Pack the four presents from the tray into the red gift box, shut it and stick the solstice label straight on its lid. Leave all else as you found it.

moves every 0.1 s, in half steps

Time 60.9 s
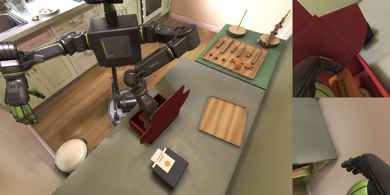C554 R384620325501600500513500401096t515488623i521606624m504606625r487607622l472604602e332616388 L494663335500600500429500570078t515499624i524405626m506405625r490459557l478459552e538591391

L502558501500498500500e491526484
L502558501e491526484
L502548501e494524487
L501536503t500494500i500502500m500504500r500499500
L501518503t500498500i500501500m500501500
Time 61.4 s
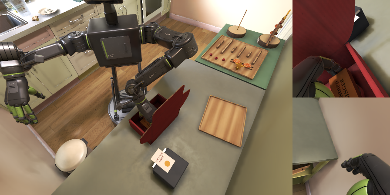C554 R385621325501600500513500401096t515488623i521606624m504606625r487607622l472604602e332616388 L494678335500600500428500569078t515499624i524405626m506405625r490458557l478459552e537598387

L501506503t500501500i500499500m500499500r500501500
Lt500503500i500497500m500497500r500501500
Lt500504500i500496500m500495500
hold
Lt500504500i499500500m500498500r500500502l500501502
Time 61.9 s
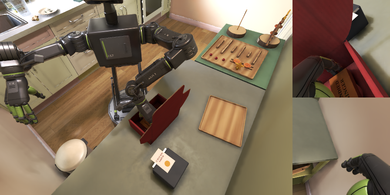C554 R384620325501600500513500401096t515488623i521606624m504606625r487607622l472604602e332616388 L494679335500600500428500569088t515503624i524400626m506400625r490459558l478459552e536598386

Li500501500l501503503
Ri499500500m500493500r500499500 Lr500501505l500501505
Ri497500500m500467494r500480501l501492504 Li500499500
Ri495500500m501445473r501448487l503463506 Lr500500504l500500503
Rm502451457r502439457l507440486 Lr500500502
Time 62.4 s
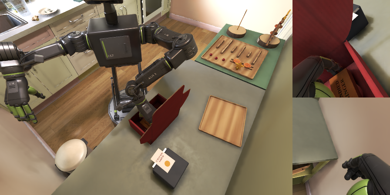C554 R384620325501600500513500401084t515488623i518605624m505569616r488579621l473589608e332616388 L494679335500600500428500569091t515506624i524400626m506400625r490460563l478461558e536598387

Ri497500500m502475462r502461448l506449460 Lr500500502l501500502
Rm501493480r502488463l507477456 Lr500500502
Rm500498493r501499489l501497473
Rm500499495r500500498l500500490
Rt500505501i500491501m500500496r500500497l500500496 L502492501
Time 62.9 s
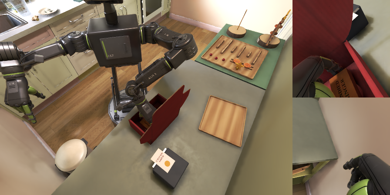C554 R384620325501600500513500401071t515488623i515605624m506543577r490540570l479539561e332616388 L494679335500600500428500569091t515506624i524400626m506400625r490460566l479461560e536598387

Rt500512501i500484501 L504462499
Rt500515501i500485501 L504426501t500493500i500505500m500506500
Rt500513500i500487500 L487408519499502502500t500487500i500511500m500512500e505450523
Rt500512500i500487500 L470406538495506507500t500488500i500510500m500512500e505446527
Rt500513500i500488500 L469404540491510514500t500488500i500510500m500512500e523454538
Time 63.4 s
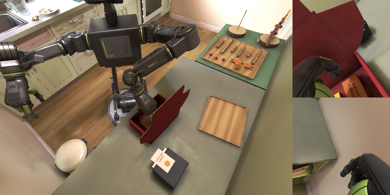C554 R384620325501600500513500401041t515507624i515582625m506544574r490540566l479539560e332616388 L491661338498600498429500571069t515495624i524410626m506411625r490460566l479461560e538588392

Rt500512500i500488500 L482402534489514519500t500488500i500510500m500512500e542464549
Rt500510500i500490500 L498400525488518523500t500488500i500510500m500512500e558476559
Rt500509500i500495500 L507402515487520525500t500490500i500510500m500512500e563488561
Rt500502500i500499500 L509418510488518523500t500491500i500513500m500510500e555498553
Rt500508498i501488497m500500499r500501498l500500499 L506436508491514518500t500496500i500507500m500505500
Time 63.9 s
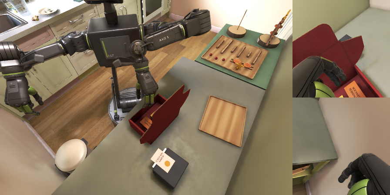C554 R385620325501600500513500401019t515522624i515570625m506543574r490540566l479539560e333616388 L488635344476596488442496581035t515478625i524427626m506429625r490460566l479461560e552583407

Rt500503500i500498500m500500501r500501500l500501500 L502464507494508511500t500497500i500505499m500503500
Rt500503500m500500501l500500501 L501486503t500500499i500503500
Rt501511498i501491498m500500499r500500499l500500499 Lt500496499i500504499m500503499r500500499l500500499
Rt500501500i500501500m500500499r500499500l500499500 Lt500498500i500501500m500501500r500499500l500501500
Lt500497500i500501500m500502500r500500499l500500499
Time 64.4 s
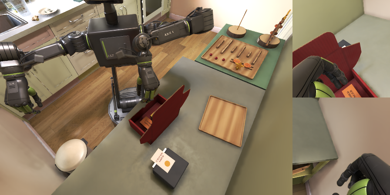C554 R384620325501600501513500401006t516531623i516561624m506543573r490540565l479539559e333616388 L488630344471595487445495583025t515474624i524434625m506433625r490460566l479461559e555583409

Rm500500501r500500501l500500501 Lt500495499i500502499m500503499r500500497l500500498
R502496505 Lt499500500i500499500m500499500r500500501l500500501
R502494505i499501500 Ll500500501
Lt500503501r500500502
hold
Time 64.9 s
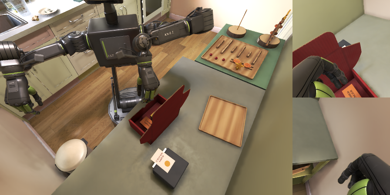C554 R385620326501600500513500401013t515526624i515567625m506543574r490540566l478539560e333616388 L488631344472595487445495583026t515474624i524433625m506433625r490460566l478461559e555583409

hold
B500499502
B499495509
B497488521
B496480534
B495473545
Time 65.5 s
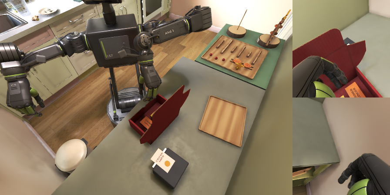C554 R389620323500600500519500402013t515526624i515567625m506543574r490540566l478539560e332616382 L491631347472595485440495580026t515474624i524433625m506433625r490460566l478461559e553583416

B494467554
B493462562
B493459569
B493457574
B493455576
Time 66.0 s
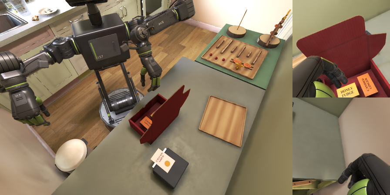C554 R401620312501600501542500409013t515526624i515567625m506543574r490540566l478539560e332616356 L494630361477595479423495563026t515474624i524433625m506433625r490460566l478461559e538583443

B493455575
B494456574
B494458571
B494462564
B494467556
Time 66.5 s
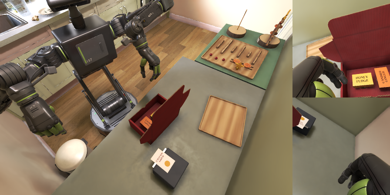C554 R416620304500600501563500423013t515526624i515567625m506543574r490540566l478539560e341616327 L494631374483595474409495542026t515474624i524433625m506433625r490460566l478461559e515583467

R502496505 B495473547
B496478537
B497485525
B498493513
hold
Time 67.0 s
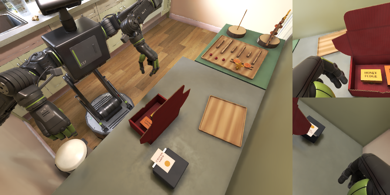C554 R426620301500600501574500433013t515526624i515567625m506543574r490540566l478539560e347616315 L493631382487595472404495528026t515474624i524433625m506433625r490460566l478461559e503583476

hold
hold
hold
hold
hold
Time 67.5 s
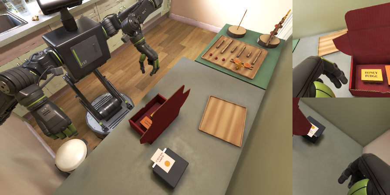C554 R427620302500600501574500433013t515526624i515567625m506543574r490540566l478539560e347616316 L494631383487595472404495528026t515474624i524433625m506433625r490460566l478461559e503583476

hold
hold
hold
R499508502e500510500 L499508502e500510500
R499524502e500526500 L499524502e500526500
R499538504e500540500 L499540504e500540500
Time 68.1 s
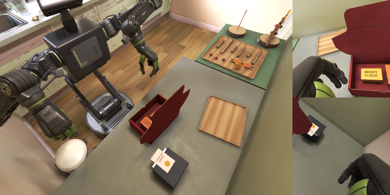C554 R427623302500600501574500433013t515526624i515567625m506543574r490540566l478539560e346619316 L494633382487595471404495528026t515474624i524433625m506433625r490460566l478461559e503586476

R499546504e498546499 L499548504e503546499
R499546502e497544501 L501546503e503544499
R501540503e498540499 L501540503e501542498
R501536503e502540501 L499538502e500540500
R501536503e502540501 L499538502e500540500
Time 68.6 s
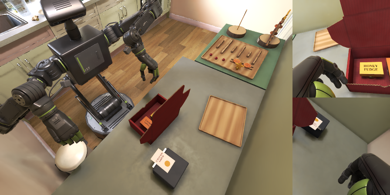C554 R427635302500600501574500433013t515526624i515567625m506543574r490540566l478539560e346630316 L494646383487595471404495528026t515474624i524433625m506433625r490460566l478461559e503597475

R499536502e500540500 L499538502e500540500
R499528502e504536499 L499530502e497536501
R499514504e504524499 L499514502e497524501
hold
R499496502
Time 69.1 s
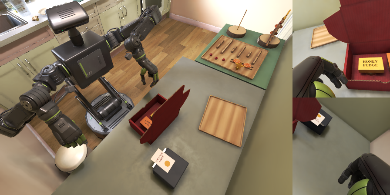C554 R427642302500600501574500433013t515526624i515567625m506543574r490540566l478539560e347638316 L494652382487595472404495528026t515474624i524433625m506433625r490460566l478461559e503605476

hold
hold
R524496498507502492500 L527492501493504502500
R549490492514504484500 L558482497488508504500
R567488490520506479500 L578476496485512507500
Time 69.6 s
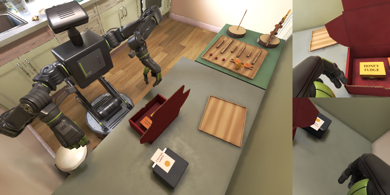C554 R430641301505600505573500432014t515526624i515567625m506543574r490540566l478539560e350638315 L497651382485594469405495530026t515474624i524433625m506433625r490460566l478461559e504608479

R574488488521508476500 L583476493483514507500
R574488488522508474500 L585476494481512506500
R572488487522506474500 L585472494479512505500e508528524
R573488485521506476500 L586472492479514505500e507526515
R573490485521508476500 L587474493481514506500e509528503
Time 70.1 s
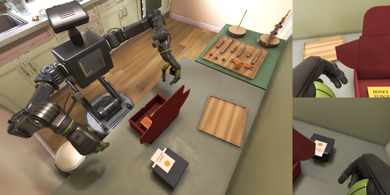C554 R453638297529592526568499427014t515526624i515567625m506543574r490540566l478539560e363640314 L522643378473585455410496544026t515474624i524433625m506433625r490460566l478461559e507617486

R574490488522508474500 L588474491480514508500e510528491
R573488485522508474500 L584472489480514508500
R572486483522508474500 L580474484481512506500
R569484484522508474500 L571478478482510504500
R562506499516506480500 L547496468486510504500
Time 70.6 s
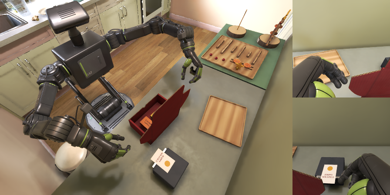C554 R473634294549577540563500423014t515526624i515567625m506543574r490540566l478539560e376642316 L543637374462575445416498555026t515474624i524433625m506433625r490460566l478461559e510624479

R550526515508504490500 L523512464490506503500
R526522516 L507512475494502500500
R506506506501500498500
R497496503
L497498503500500500500
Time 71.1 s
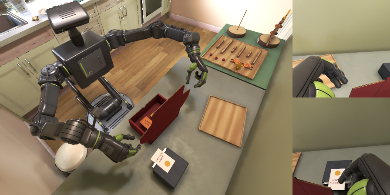C554 R482637296555571544562500421014t515526624i515567625m506543574r490540566l478539560e379645317 L548638368459571442419500558026t515474624i524433625m506433625r490460566l478461559e511627474

hold
hold
hold
R498498499
L496496501
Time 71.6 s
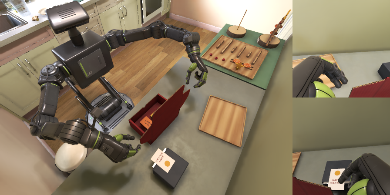C554 R482638296555571544562500421014t515526624i515567625m506543574r490540566l478539560e379645317 L548638368459571442419500558026t515474624i524433625m506433625r490460566l478461559e511627473

R498498499
hold
hold
R504508512 L491506488
R514516522 L483516477
R518522521 L480522474
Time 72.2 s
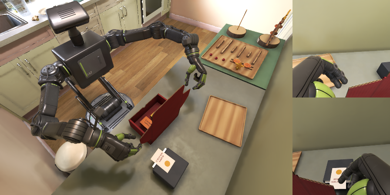C554 R484640298555571544562500422014t515526624i515567625m506543574r490540566l478539560e380646317 L546640365459571442419500558026t515474624i524433625m506433625r490460566l478461559e511627472

R519524519t500504500i500496500 L483524477t500494500i500505500m500505500e500500489
R519524519 L484524479
R517520517t500504500i500496500 L484518484t500494500i500505500m500505500
R509510510t500503500i500496500 L489512490t500495500i500505500m500505500
R501502504t500503500i501496500 Lt500496500i500505500m500505500
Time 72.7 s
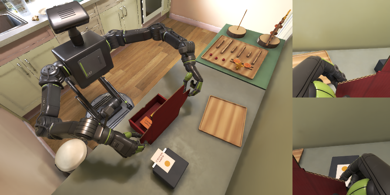C554 R489646301555571544562500421007t515531624i515562625m506543574r490540566l478539560e382649318 L543646360459571442419500558013t515467624i524439626m506439625r490460566l478461559e511628470

Rt500503500i501496500 Lt500496500i500506500m500505500
R497498503500502500500t500503500i501496500 L497498503500498500500t500495500i500506500m500505500
R493498508500510500500t500503500i500496500 L491496507500490500500t500495500i500506500m500505500
R486498514500518500500t500503500i500496500 L485496512500482500500t500495500i500505500m500501500
R484496520499522497500t500503500i500496500 L480496514500478500500t500499499i500502499m500502499
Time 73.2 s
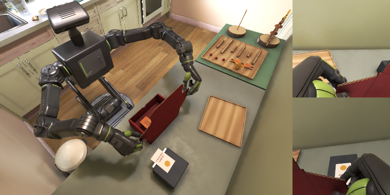C554 R487646303558571540556500417000t515536624i516557626m506543574r490540566l478539560e379650317 L541646361463571440415500552001t515462625i524447626m506445626r490460566l478461559e511626474

R486496523499524497500t499504500i500498500 L476496513501476498500t501494498i499503498m500504498r500500499l501500499
R488498523500526500500t499500500 L475496510501476498500t501490496i499504498m499507497r500500497l501500497
R488498521500524500500t500503499i501495498m500500499r500500499l500500499 L478496509498476499500t502488496m499507497
R489496524501524498500t501507497i502490496m500500497r500500497l501500497 L476496508497474501500r500500497l501500497
R493498527501524498500t501509497i502489496m500500497 L473496505497474501500i499504498m500508496r500500497
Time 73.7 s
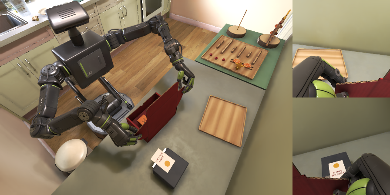C554 R484646307567570524535499406000t515539623i517553625m506544573r490540565l479539559e376650316 L537646364479571433405501531000t514460624i524448625m506444626r490460563l479461556e509620479

R496498530501524498500m500500497r500500497l501501497 L470498502498476499500r500500497l501499498
R499498534499522497500m500500497r500500497l501501497 L468498499498476499500t505490497m499509496r500500497l500500498e494480492
R502500537499522497500t502506498m500500497 L465500498498478499500e495480485
R504502537499522497500m500500497r500500497l500500498 L463498496496478499500t506492498i498507498r500499497l500500498e495484479
R504502537498522495500m500500497l500500498 L464502494496476499500
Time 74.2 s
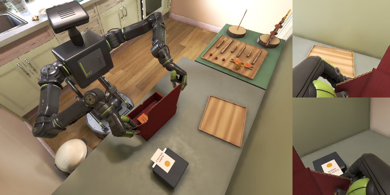C554 R483646313573568507511498401000t514542623i516555625m506544568r491540561l479540555e379650317 L531646365496569428400502508000t514459624i525445626m506446625r490460559l479461553e508616478

R504504536498522495500t502504499m500500497r499500497l500500498 L467504492496476499500i497510496m500505497
R507506534498520493500m500500497l500501498 L469506491496478499500t503490496m500504498r499499498l500499499
R508508532498520493500m500500497r500501498e531494509 L471508492496478499500t502489496i497509497m500502499
R508510532498522493500t501506498m500501498l500501499e529482508 L468508493496478499500
R508510531498522493500e534482512 L468510493497478497500r500498499l500499499
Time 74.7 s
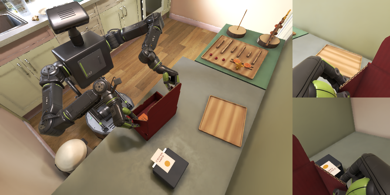C554 R483647319577563490491495400000t516540623i517554625m506545564r490541557l479541552e387649319 L525647365512566426401504487000t516460624i524444627m506448624r490458556l478460552e506613470

R509512529497520490500r499501499l500501499e530482511 L471512492495478496500
R507516528495520490500e528480510 L471514492494480498500
R505518527495518490500t498508497r500501499e531482513 L471518492492482497500
R507520528494514487500e528486512 L471518492493486495500e497506473
R502526524491508484500e514492507 L474524495494490494500t499490496m500502499e504524470
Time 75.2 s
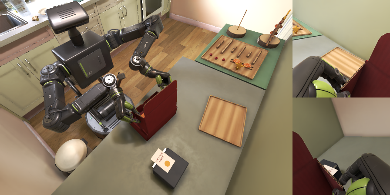C554 R483649326580552470469493405000t517539623i516555625m506545563r490542556l478542551e394644322 L519649364532559426406507465001t518460624i524442627m506447625r490457556l478459551e504612460

R499530521489504483500e506494502 L477528498492494493500e511532476
R498534518489498483500e498492499 L482530502491500490500e511534487
R497536516489496483500t497507498r499501500e496470499 L485532505491504490500e510538495
R492534506490496486500e494448500 L492530510492504493500e514544507
R488530498491496490500e493444502 L500526513494504494500t499492498i499511497m500501500e513542511
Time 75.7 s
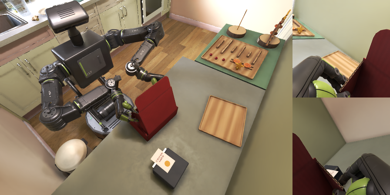C554 R480654329587533462465487407000t517539624i516555626m506545563r490542556l478542551e393636322 L515654367540548422409512461001t517461624i524441627m506447625r490457556l478459551e508622458

R493522495495496496500e495464502 L502518507t500498499i500503499e509530510
Lt500501500i499498500m500499500
Lt500503500i500496500m500496500
Lt500505500i500494500m500494500
Lt499513500i500487498m500484500r500502504l500500503
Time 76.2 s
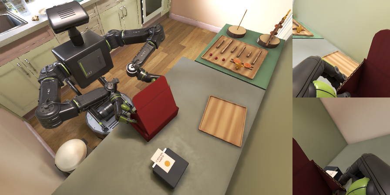C554 R479656328588529463465486407000t516539624i517554625m506545563r490543556l478542551e392632322 L516656368540546420408513462008t517464624i524437627m506443625r490457556l478459551e509625460

Lt499510500i499488497m500484500l500501503
Lt499507500i499492497m500487499r500502506l501502506
L499498502i500501499m500498500l500501503
Li500504501m500503501r500500504l500500502
Lt499501500i500505501m500504501r500500502l500500502
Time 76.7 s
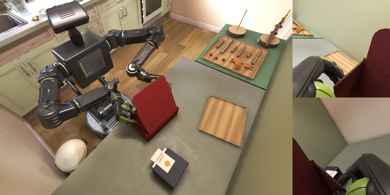C554 R479656328588529463465486407000t516539624i517554625m506545563r490543556l478542551e392632322 L516657368539546421408513462030t516474624i524429625m506429625r490459563l478460556e509625460

Lr500500502
Lr500500502
Rt497508497i501489496 Ll501500501
Ll501500501
hold
Ll500500501
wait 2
L500500500
L502500501
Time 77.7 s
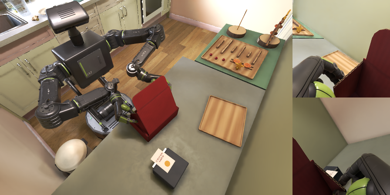C554 R479656328588529463465486407000t515538624i516553625m506545563r490543556l478542551e392632322 L516657368539546421408513462028t515475624i523432625m506431625r490459566l478461559e509625460

hold
hold
hold
L475508523498496499500e504518499
L452516545e509544503
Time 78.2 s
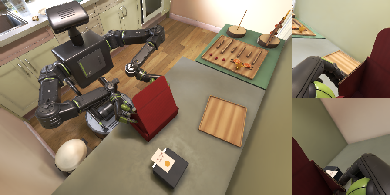C554 R479656328588529463465486407000t515538624i516553625m506545563r490543556l478542551e392631322 L514658369540546421409513461028t515475624i523432625m506431625r490459566l478461560e509627460

L455504556503504499500e512544527
L471482558512514496500e513516560
L503460539519522494500e505482576
R502504501 L526444516524526493500t500496500i500505500m500505500
L513434500526528492500
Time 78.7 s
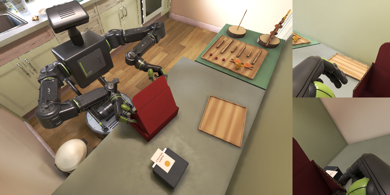C554 R479656328588529463465486407000t515538624i516553625m506545563r490543556l478542551e392631322 L511650381530556423405522480023t515473624i523434625m506434626r490459566l478461560e511628475

L487430493524528492500t500496500i500505500m500505500
L467428486524526492500t500496500i500505500m500505500
L456430480524526493500i500505500m500505500e485448495
L450430478524526493500t500497500i500505500m500506500e481442489
L450432478522526493500t500496500i500505500m500506500
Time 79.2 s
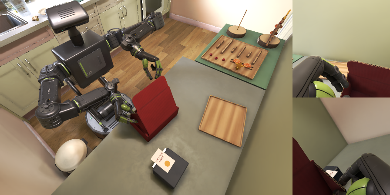C554 R479656328588529463465486407000t515538624i516553625m506545563r490543556l478542551e392632322 L500632376515571431405530510010t515468624i524442626m506442626r490459566l478461560e507615477

L449434476522526493500t500496500i500505500m500506500
L453440471524526492500t500496500i500506500m500506500
L459444460524526492500t500496500i500505500
L466450452524526492500t500496500
L472458446524528493500t500496500e476466453
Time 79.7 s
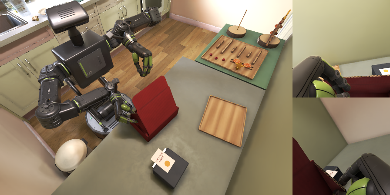C554 R479656328588529463465486407000t515538624i516553625m506545563r490543556l478542551e392632322 L490619368507583445412531537000t515462624i524449626m506449626r490459566l478461560e502604468

L478462441522528493500t500496500
L485470435522526491500t500499499i500501499m500501499
L489480430522526491500t500495498i499503498m500503498r500500499l500500499
L497500437519520494500t501491497i499505498m499505497r500500497l501500497
L505516451512514496500t501493498i499504499m499503498
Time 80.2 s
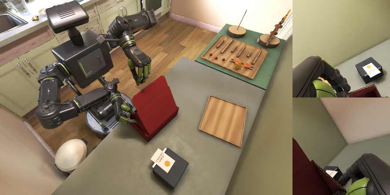C554 R479656328588529463465486407000t515538624i516553625m506545563r490543556l478542551e393631322 L486614349501593464427525564000t515458624i524450625m506450625r490459564l479461558e495599452

L505514474t500497500i500502500m500501500r500500497l501500497
L502504494501502498500m500501500r500500497l500500498
Lt500497499l500499498
Li499502499r500499499
hold
Rt499516494i503484493 L502506501
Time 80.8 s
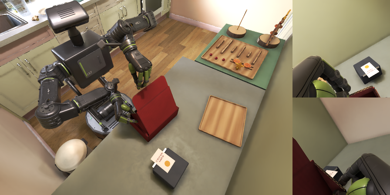C554 R479656328588529463465486407000t515538624i516553625m506545563r490543556l478542551e392631322 L486615347501594465429525566000t515459624i524450625m506450625r490459561l479460554e495600449

Rt500522490i505477488 L503522499
Rt500523490 L500528500
Ri505477488 L494522506
L487520512
L484526516e506502513
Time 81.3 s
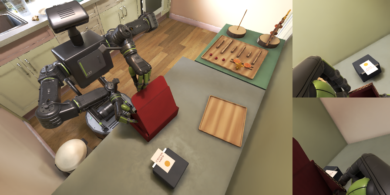C554 R479656328588529462465486407000t515539624i517552625m506545563r490543556l478542551e393632322 L485620348501594465429526566000t515460624i524450625m506452624r490459561l479459554e497603450

L483534517e507502515
L486540516
L487542512
L490544509
L493540508t500497499i500501500m501497502l500500501
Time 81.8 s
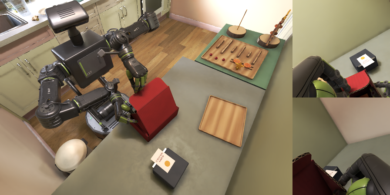C554 R479656328588530462465486407000t515539624i517552625m506545563r490543556l478542551e393632322 L482628352501594465429526565000t515460624i524450625m506453623r490459561l479459554e499604452

L496534505t500500499i500497500m501494502r500500502l500500502
L497514503t500505500i501491500m501488502l500500503
L497486503t500506500m501487502r500500502l500500502
L500462500t499508500i500490500m500483503r500500502l500500502
L504450495t500506500m500484504
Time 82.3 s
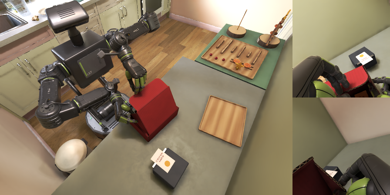C554 R480656328588530462465486407000t515539624i517552625m506545563r490543556l478542551e393631322 L480629353501594465429525566008t515466624i524441625m506445622r490459563l478460558e499604453

L514452484t500506500i499493500m500482503r500500502l500501501
L523458466m500492501e482486479
L527476454501500496500t500505500i500495500m500498500r500501501
L521506452507500492500r500501501l501501501
L511528468508498490500t500506500i500495500m500499499
